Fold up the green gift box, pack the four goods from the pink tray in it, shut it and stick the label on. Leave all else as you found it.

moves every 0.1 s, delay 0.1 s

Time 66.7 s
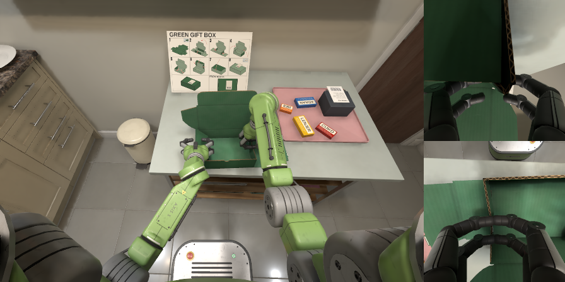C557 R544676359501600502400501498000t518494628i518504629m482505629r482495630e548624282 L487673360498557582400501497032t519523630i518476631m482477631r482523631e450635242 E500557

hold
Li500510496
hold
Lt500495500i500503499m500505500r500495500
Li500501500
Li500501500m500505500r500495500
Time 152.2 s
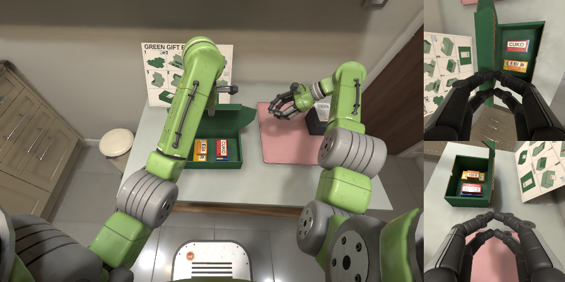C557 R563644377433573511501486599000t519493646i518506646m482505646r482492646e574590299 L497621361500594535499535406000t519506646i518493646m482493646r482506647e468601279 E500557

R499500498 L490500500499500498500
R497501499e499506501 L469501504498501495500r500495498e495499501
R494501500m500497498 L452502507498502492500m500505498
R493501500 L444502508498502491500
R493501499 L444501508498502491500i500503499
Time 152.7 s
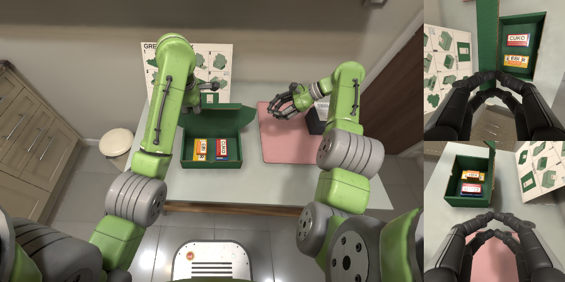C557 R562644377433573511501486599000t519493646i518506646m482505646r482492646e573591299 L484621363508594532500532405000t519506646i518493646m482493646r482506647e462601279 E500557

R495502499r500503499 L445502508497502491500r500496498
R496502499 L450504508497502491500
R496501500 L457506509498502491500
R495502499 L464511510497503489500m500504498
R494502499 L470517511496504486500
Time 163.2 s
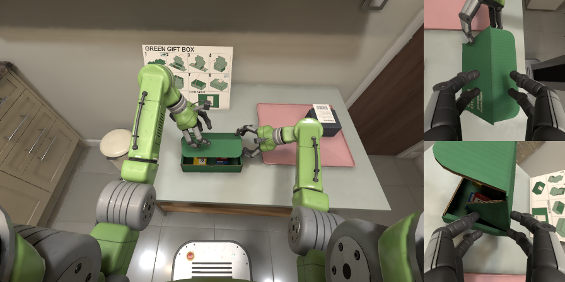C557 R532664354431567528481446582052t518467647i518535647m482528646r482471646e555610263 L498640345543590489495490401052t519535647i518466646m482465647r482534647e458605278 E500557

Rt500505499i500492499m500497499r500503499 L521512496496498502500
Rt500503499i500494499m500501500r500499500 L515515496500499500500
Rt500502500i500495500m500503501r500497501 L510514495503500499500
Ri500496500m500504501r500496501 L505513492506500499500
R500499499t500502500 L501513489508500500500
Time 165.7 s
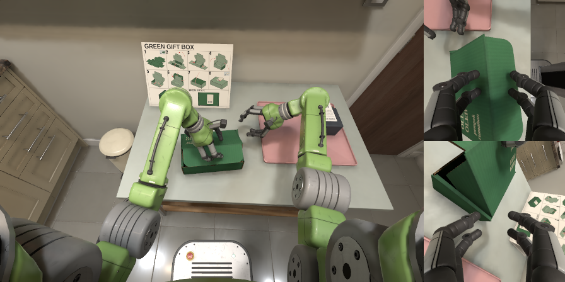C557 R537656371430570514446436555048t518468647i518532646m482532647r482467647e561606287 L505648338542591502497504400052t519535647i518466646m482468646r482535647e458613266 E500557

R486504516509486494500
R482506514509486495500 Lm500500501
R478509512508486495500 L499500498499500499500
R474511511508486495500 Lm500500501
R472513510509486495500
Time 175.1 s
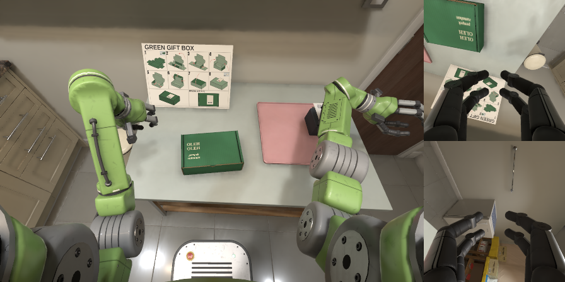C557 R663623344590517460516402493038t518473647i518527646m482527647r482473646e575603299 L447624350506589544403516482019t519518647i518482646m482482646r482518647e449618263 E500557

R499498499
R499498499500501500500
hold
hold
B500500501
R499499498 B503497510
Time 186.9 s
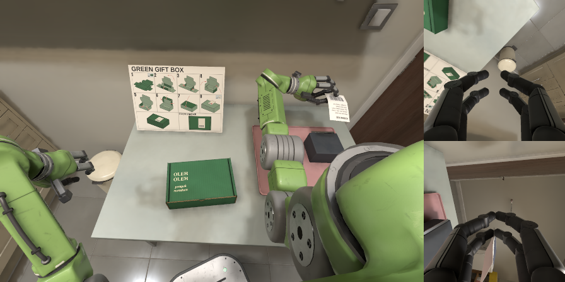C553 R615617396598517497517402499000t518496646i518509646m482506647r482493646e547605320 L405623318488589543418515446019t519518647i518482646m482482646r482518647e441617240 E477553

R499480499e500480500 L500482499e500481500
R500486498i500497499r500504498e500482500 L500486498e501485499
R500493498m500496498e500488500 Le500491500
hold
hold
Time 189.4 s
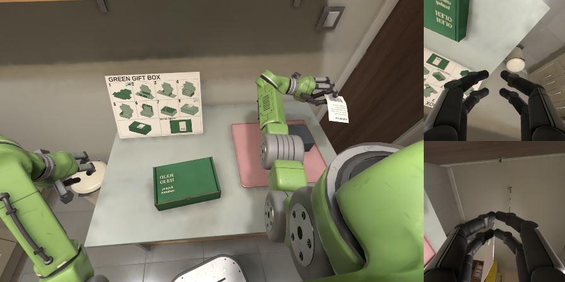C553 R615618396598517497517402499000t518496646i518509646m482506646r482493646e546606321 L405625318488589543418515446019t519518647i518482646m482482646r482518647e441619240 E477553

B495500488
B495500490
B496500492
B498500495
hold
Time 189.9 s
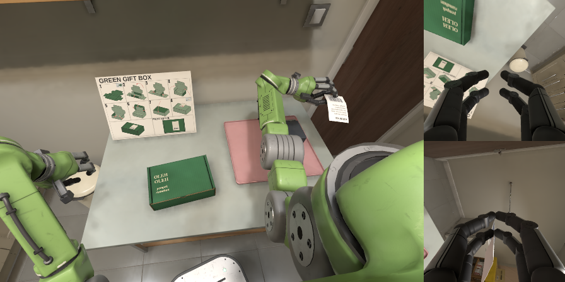C553 R615618396598517497517402499000t518496646i518509646m482506646r482493646e547606321 L405625318488589543418515446019t519518647i518482646m482482646r482518647e441619240 E477553

B499500499
B498501497
B497501494
B497501491
B495500489
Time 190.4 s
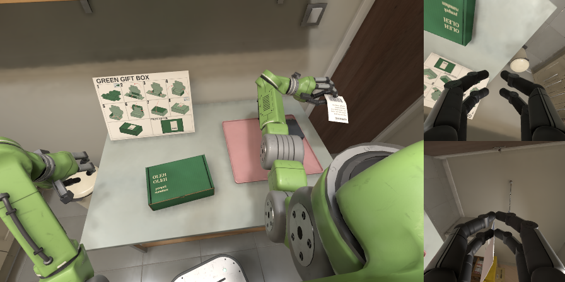C553 R615618396598517497517402499000t518496646i518509646m482506646r482493646e547606320 L405625318488589543418516446019t519518647i518482646m482482646r482518647e442619239 E477553

B494500487
R500499499 B493500486
B493501484
B493501483
B493501483
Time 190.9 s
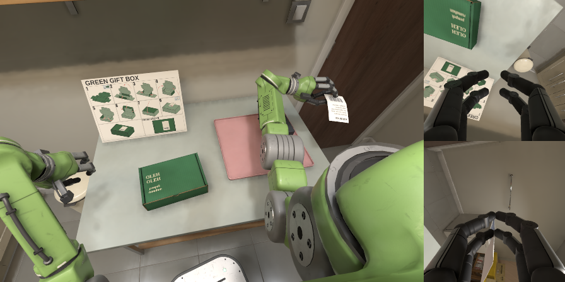C553 R615618396598517497517402499000t518496646i518509646m482506646r482493646e547606320 L405625318488589543418515446019t519518647i518482646m482482646r482518647e441619239 E477553

B492501483
B492501483
B493501483
B493501484
B493501486
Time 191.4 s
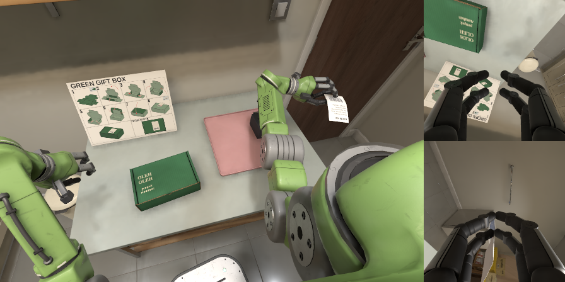C553 R615618396598517497517402499000t518496646i518509646m482506646r482493646e547606320 L405625318488589543418515446019t519518647i518482646m482482646r482518647e441619240 E477553

B494501488
B496500490
B497500491
B497500494
hold
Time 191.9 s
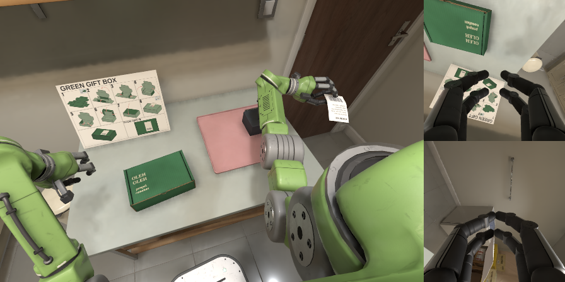C553 R615618396598517497517402499000t518496646i518509646m482506646r482493646e547606320 L405625318488589543418515446019t519518647i518482646m482482646r482518647e441619240 E477553

B499500498
B499500496
B497501492
B495501489
B493501486
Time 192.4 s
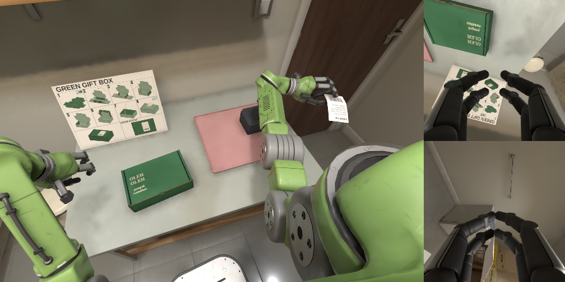C553 R615618396598517497517402499000t518496646i518509646m482506646r482493646e547606320 L405625317488589543418515446019t519518647i518482646m482482646r482518647e442619239 E477553

B493501485
B493501484
B493500485
B494500487
B496501490
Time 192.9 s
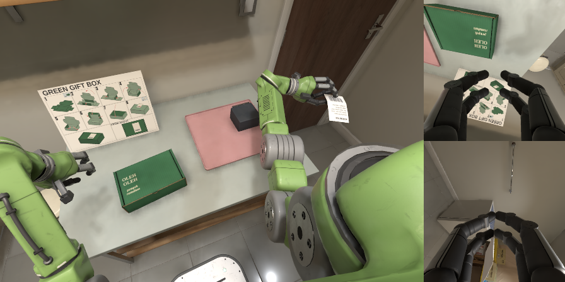C553 R615618396598517497517402499000t518496646i518509646m482506646r482493646e547606321 L405625318488589543418515446019t519518647i518482646m482482646r482518647e441619240 E477553

B498501494
hold
hold
hold
hold
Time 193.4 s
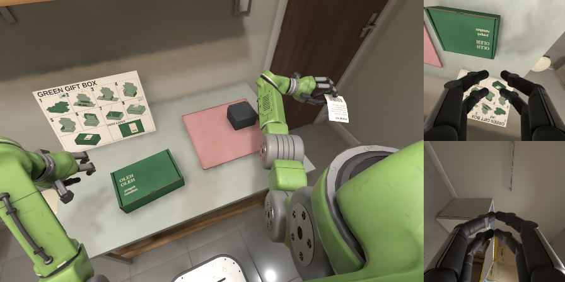C553 R615618396598517497517402499000t518496646i518509646m482506646r482493646e547606320 L405625318488589543418516446019t519518647i518482646m482482646r482518647e442619239 E477553

L500499498
hold
hold
hold
R489501501500494504500 L500502500499500499500
R478502504499487508500 L500504501498501499500
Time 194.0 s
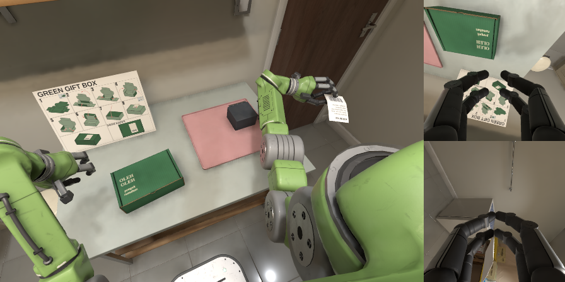C553 R614618396598518498518402499000t518496646i518509646m482506646r482493646e546606319 L405625318488589543418515446019t519518647i518482646m482482646r482518647e441618240 E477553

R472502505499484509500 L499504501498501499500
R473501505499484509500 L499504500498501498500
R473502505499484509500 L500504501497500498500
R473502506499484509500 L500505501497500498500
R472503506499483509500 L500505502497501499500
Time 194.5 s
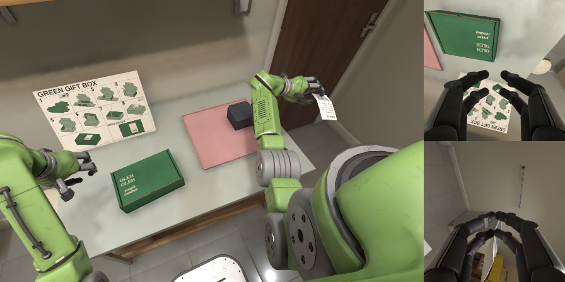C553 R602620400592532522531405508000t518496646i518509646m482506646r482493646e543610309 L405627319491592539417515446019t519518647i518482646m482482646r482518647e441617241 E477553

R471503506499482510500 L500505502498501499500
R471503505498482510500 L500505501498501498500
R470503505498483509500 L500504501497501498500
R469503505498483508500 L500504501497500498500
R469504504499483507500 L500504502498500499500
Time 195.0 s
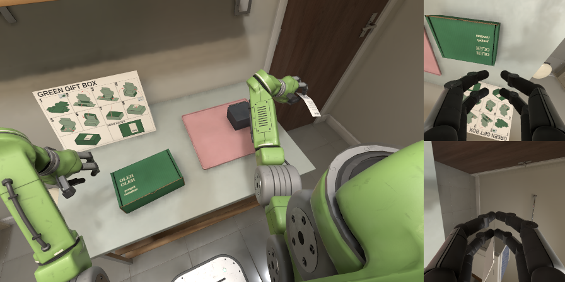C553 R584623405572549549543413523000t518496646i518509646m482506646r482493646e541611298 L405630320495594534417515446019t519518647i518482646m482482646r482518647e439615244 E477553

R469504504499483507500 L500505501498501499500
R469504503498483506500 L500504501498501498500
R468503502498484505500 L500504501497501498500
R467504501498484505500 L500504502497501499500
R466504502498483505500 L501505502497501499500
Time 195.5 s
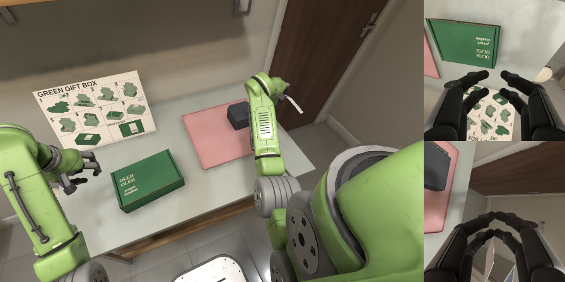C553 R567625407549557566542418539000t518496646i518509646m482506646r482493646e540612292 L405633321498596529417515447019t519518647i518482646m482482646r482518647e438614246 E477553

R465503501498483504500 L501505502498500498500
R463504500498482503500 L500505501498500498500
R462505499498482503500 L500505501498501499500
R462504499499481504500 L500504501497501499500
R462504498499481504500e499505496 L500504502497501498500e498493504
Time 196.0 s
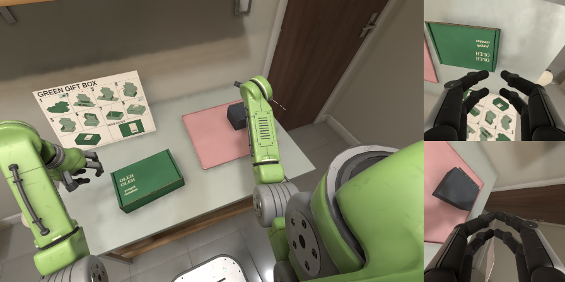C553 R547628408523562575532422554000t518496646i518509646m482506646r482493646e540613288 L406636323501597525416514447019t519518647i518482646m482482646r482518647e437613249 E477553

R462504496499481503500e499506497 L501504502
R462505495498482503500 L501505501498500499500
R462505493498482503500 L500504501497500499500
R462504492499481503500 L500504502497501498500
R462505490499481502500 L500504502498501498500
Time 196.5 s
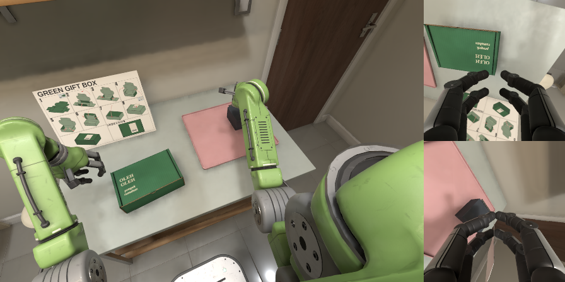C553 R526630407494564577517425564000t518496646i518509646m482506646r482493646e539615285 L406638324504598520417514447019t519518647i518482646m482482646r482518647e436610251 E477553

R465505490499482502500 L500504501498501498500
R478503493500489502500
hold
L501499499
hold
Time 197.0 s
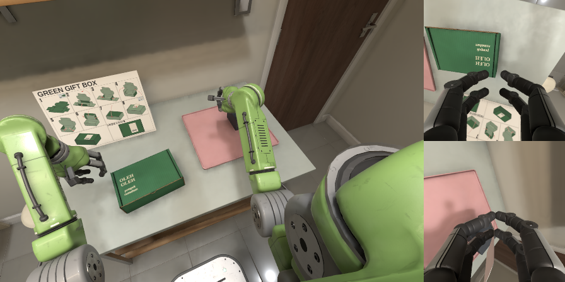C553 R513632404478564574506425566000t518496646i518509646m482506646r482493646e539615284 L406640325506598517416515447019t519518647i518482646m482482646r482518647e436610252 E477553

hold
L500500499
hold
Ri500496499
hold
R501499499
Ri500496498
hold
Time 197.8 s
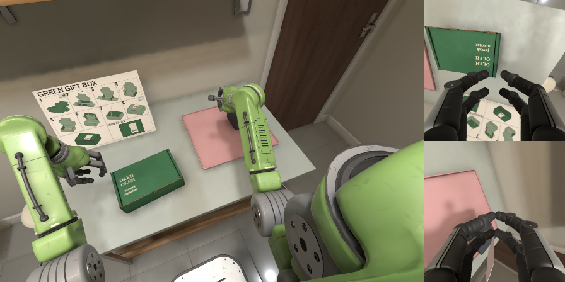C553 R514632404477564574506426566000t518496646i518509646m482506646r482493646e539615285 L406640325506598517416515447019t519518647i518482646m482482646r482518647e436610252 E477553

hold
R485502495500492501500 L501501500499500500500
R470505491499485501500 L501503502498500499500
R464506488499482502500 L501505502497501498500
R465505486500482503500 L501505502497501498500
R465505484500481503500e499503500 L500504502497501499500e498493505
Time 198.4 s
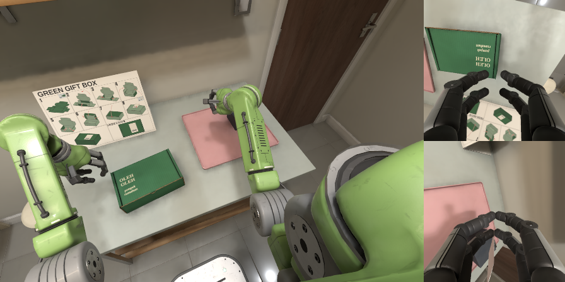C553 R502634400462564567494426567000t518496646i518509646m482506646r482493646e538616285 L406642326508599514416514448019t519518647i518482646m482482646r482518647e435609254 E477553

R466504483500481503500 L501504501498501499500e498494505
R467504481500481503500 L501504501498500498500e498496506
R468505480499481504500 L501505501498500498500e497498507
R469505479499481504500 L500504502498501499500e497497507
R470505477500481504500i500497499 L500505502497501499500
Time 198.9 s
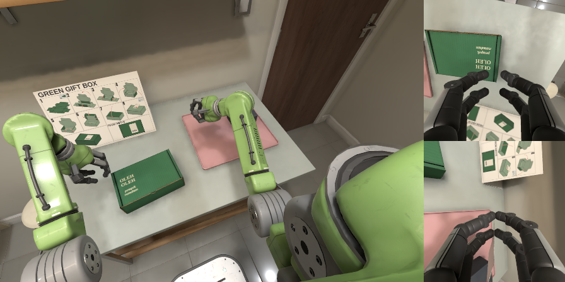C553 R483638391439561550476425562000t518496646i518509646m482506646r482493646e537618286 L406645327511599509416514448019t519518647i518482646m482482646r482518647e434607257 E477553

R471505477500481504500 L500505502497501498500
R473505477499482505500 L500504501498500498500
R475504477499483505500 L500504501498500499500
R477504476499483505500 L501504501498501499500
R479504476499483505500 L501505502497501499500
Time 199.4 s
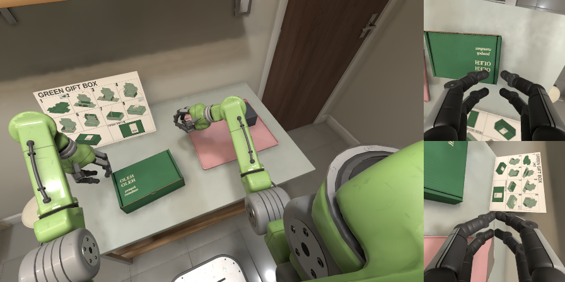C553 R468641378422556528464423553000t518496646i518509646m482506646r482493646e536619287 L406648328514599504416514448019t519518647i518482646m482482646r482518647e432606259 E477553

R481505477498483506500 L501504502497501498500
R483506476498483507500 L501504502
R484505475498482507500 L500505501498500499500
R485504473497482508500 L500505501497501499500
R486504472496482508500 L501504501497501498500
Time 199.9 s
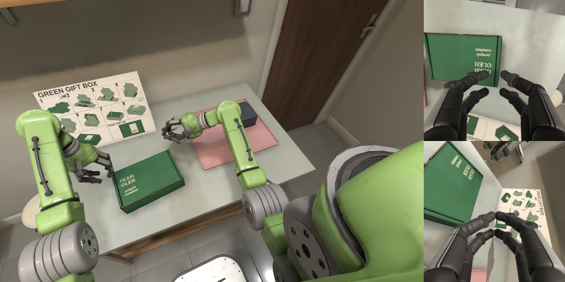C553 R458643365412547500457420543000t518496646i518509646m482506646r482493646e534619291 L407651329516599499415514448019t519518647i518482646m482482646r482518647e431605263 E477553

R488505472496482509500 L501504502497501498500
R489505472496482509500 L500504502
R490506472495483509500 L500504502498500499500
R491506472495483508500 L501505501497501498500
R491505473496484508500e494500510 L501504501497501498500e496493508
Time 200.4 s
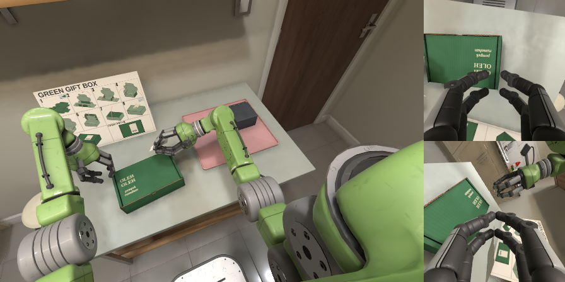C553 R452646350410532469458417536000t518496646i518509646m482506646r482493646e531619296 L407653330519598494415513449019t519518647i518482646m482482646r482518647e429603267 E477553

R491505473496484509500 L501504502498501499500e497495507
R491505473495483509500 L501504502498500499500e497496508
R492505475496484508500 L501504501498500498500
R495502484498490505500 L500502500
hold
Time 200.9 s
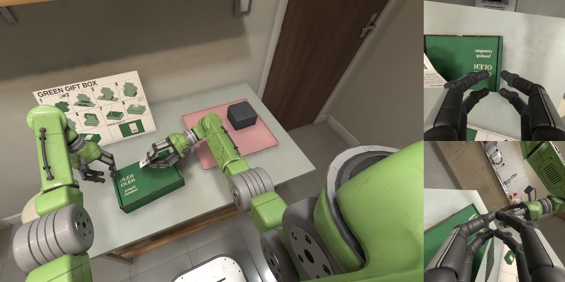C553 R447647336419516444461413531000t518496646i518509646m482506646r482493646e526619302 L407655331523597489415514449019t519518647i518482646m482482646r482518647e428601269 E477553

hold
hold
hold
hold
R500506499500501500500 L519503513495501501500
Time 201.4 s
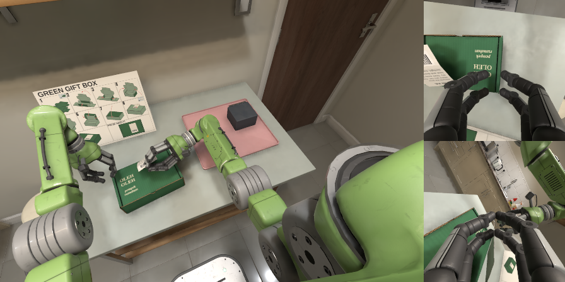C553 R447647336420515443462413530000t518496646i518509646m482506646r482493646e526619302 L407655332523597489415514449019t519518647i518482646m482482646r482518647e428601269 E477553

R500513499 L537505526491502501500
R501516500500501500500 L547505533489503501500
R502515500500502500500e499501503 L547505532489502501500e514487545
R502513498e500498501 L545506529490502501500e515489544
R502511495 L541507525492502500500
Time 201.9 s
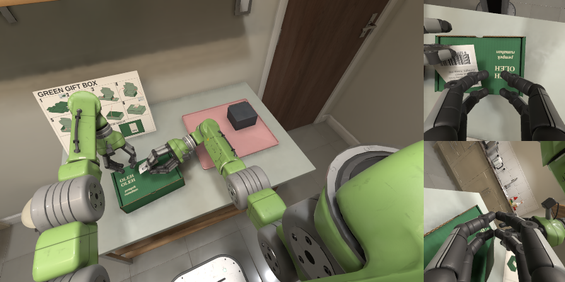C553 R447654335418515444462413532000t518496646i518509646m482506646r482493646e526619302 L426658344521594471413504451019t519518647i518482646m482482646r482518647e434593289 E477553

R502509494 L531509513495501500500
R502509494 L521513501498500500500
R502509494 L512517493499500500500
R502508495 L507516491
L504514491
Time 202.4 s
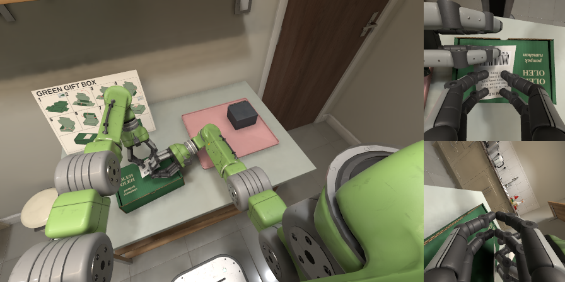C553 R448658333418515445462413532000t518496646i518509646m482506646r482493646e526620301 L438664348520591463412500452020t519518647i518482646m482482646r482518647e439593296 E477553

L503512494501500500500
Rr500504498 L502512495
L501511495
L501511495
Rr500507498 Lm500498501
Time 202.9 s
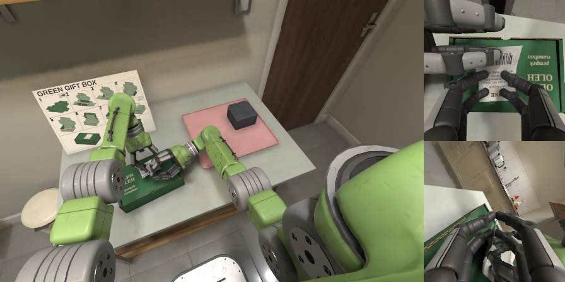C553 R448659334418515445462413531000t518496646i518509646m482505646r482490647e526621302 L439668348519592465412500452020t519518647i518482646m482483646r482518645e439596295 E477553

R500499500 L501510495i500500501
Lm500498502r500500502
Rm500496498
hold
Lm500497502
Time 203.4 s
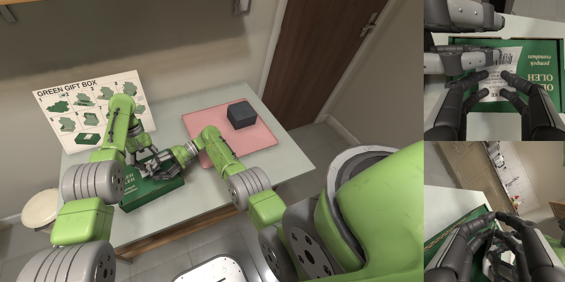C553 R448659334418515445462413531000t518496646i518509646m482504646r482490647e526621303 L439668348519592466412500452020t519518647i518482647m482483646r482518646e439596295 E477553

Rt500498499i500500499m500500499r500504498 Lr500501502
Rt500492500i500505500m500506500r500499499 Lm500497503r500501503
Rt500488501i500508501m500510501r500495500
Rt500490501i500507501m500510501r500494499
Lm500496502
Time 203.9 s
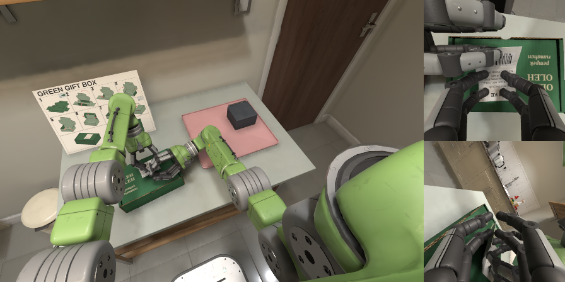C553 R448659334418515445462413531011t518486647i518514646m482511646r482487647e526621303 L439668348519592466412500452020t519518647i518482647m482483647r482517646e439597295 E477553

Rt500499500r500496499
Rm500501500
Lr500502502
Rt500501500i500499500r500501500 Lm500496502
R500500500 Lr500503502
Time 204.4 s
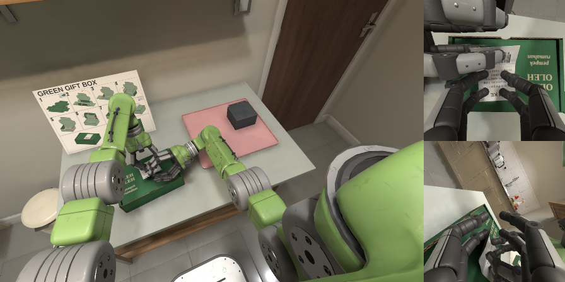C553 R448659334418515444462413531017t518484647i518517647m482516647r482482647e526621303 L439668348519592466412500452020t519518647i518482647m482483647r482517647e439597295 E477553

Rr500502500
R500500500r500502500 Li500500499m500495502
Rr500502500
Lr500503502
R500500499
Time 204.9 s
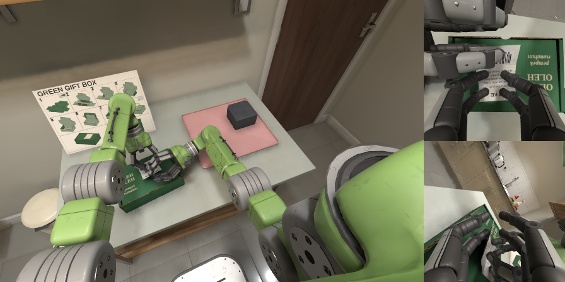C553 R448659334418515445462413531015t518484647i518516647m482516647r482484647e526621303 L439668348519592466412500452020t519518647i518482646m482483646r482517646e439597295 E477553

R501500498r500501500
R502499497 Lm500494502r500504502
R502499497
R502499496r500502499
R502499495r500503499
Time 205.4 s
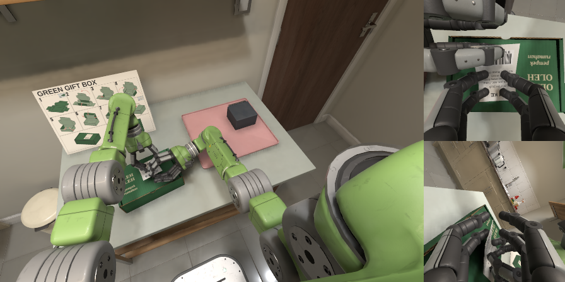C553 R449659333418516445462413531015t518484647i518516647m482516647r482483647e527621301 L439668348519592466412500452020t519518647i518482646m482483646r482518646e439596294 E477553

R502499495 Lr500504503
R502499495 Lm500493503
R502499494r500504498
R502499494
R503499494
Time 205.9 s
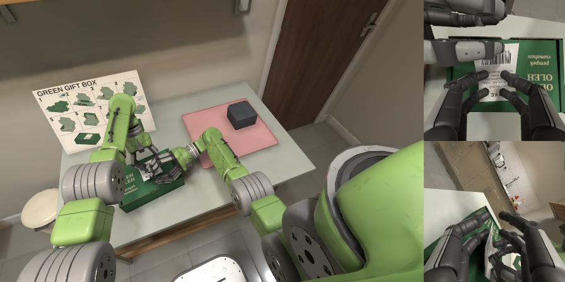C553 R450659331418516445462413531015t518484647i518516647m482516647r482484647e528622298 L439668348519592465412500452020t519518647i518482646m482483646r482518646e439596294 E477553

R503499494 Lr500505503
R503499494 Lm500493503
R503498494 Lm500492503
R503499494r500501500
R502500496r500498501
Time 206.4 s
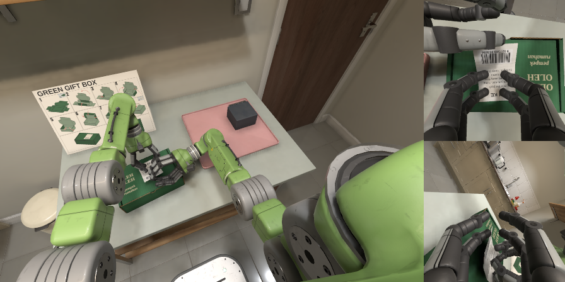C553 R451659329418516445462413531015t518484647i518516647m482516647r482487645e528622296 L439668348519592466412500452020t519518647i518482646m482483646r482517646e439597295 E477553

R502500495
R503499494 Lm500492504
R504499493 Lr500506504
R504500492
R502500495 Lm500491503r500506503
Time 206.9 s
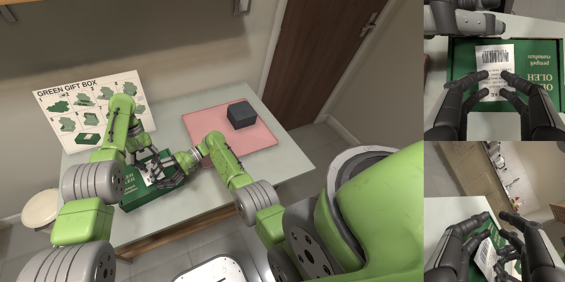C553 R453658326418516445462413531015t518484647i518516647m482516647r482485646e530623292 L439668348519592466412500452020t519518647i518482646m482483647r482517647e439596295 E477553

hold
Lr500507503
Lm500490503
R500500500
hold
R502501506504499499500 L501507495499500499500
